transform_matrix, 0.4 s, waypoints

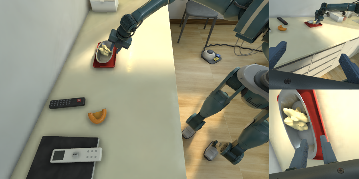R 383 -687 935, 21 -45 -87, -62 63 -47, 26. L 337 65 1149, 10 -96 -25, -100 -10 0, 110. Camera 701 -121 1478, -35 -44 -83, -76 65 -3
right matrix: -0.760 -0.616 0.207 0.383 -0.634 0.632 -0.446 -0.687 0.144 -0.470 -0.871 0.935; gripper: 0.026
left matrix: 0.026 -0.995 0.095 0.337 -0.246 -0.099 -0.964 0.065 0.969 0.002 -0.248 1.149; gripper: 0.110

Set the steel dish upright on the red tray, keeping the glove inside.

right matrix: -0.756 -0.620 0.209 0.356 -0.639 0.631 -0.441 -0.644 0.141 -0.467 -0.873 0.986; gripper: 0.084
left matrix: 0.026 -0.995 0.095 0.337 -0.246 -0.099 -0.964 0.066 0.969 0.002 -0.248 1.149
